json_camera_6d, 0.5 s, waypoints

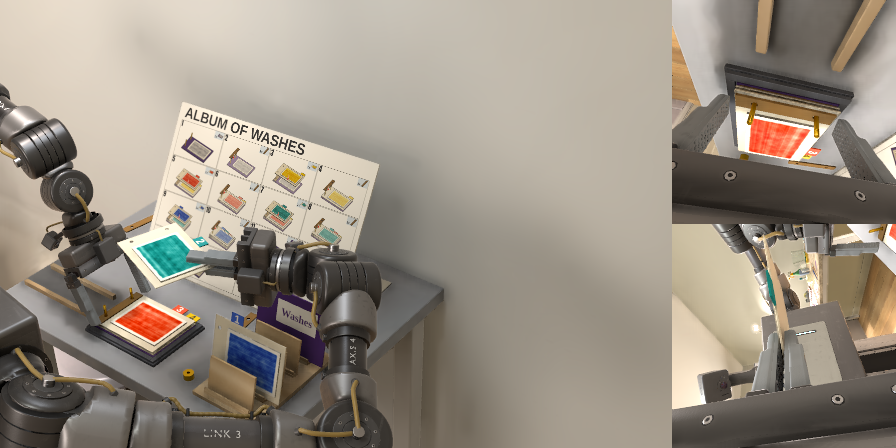R -210 55 1619, -98 -10 18, 2 84 55, 4. L -368 132 1831, 36 89 26, 61 -44 66, 104. Camera 1136, -2 -84 -54
{"right": {"position": [-0.210, 0.055, 1.619], "rotation": [0.209, -0.539, 0.816, 0.016, 0.836, 0.548], "gripper": 0.004}, "left": {"position": [-0.368, 0.132, 1.831], "rotation": [-0.709, 0.079, 0.701, 0.606, -0.440, 0.663], "gripper": 0.104}}

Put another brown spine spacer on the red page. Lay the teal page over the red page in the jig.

{"right": {"position": [-0.211, 0.055, 1.619], "rotation": [0.209, -0.539, 0.816, 0.016, 0.836, 0.548], "gripper": 0.000}, "left": {"position": [-0.359, 0.090, 1.803], "rotation": [-0.721, -0.070, 0.689, 0.645, -0.429, 0.632], "gripper": 0.104}}
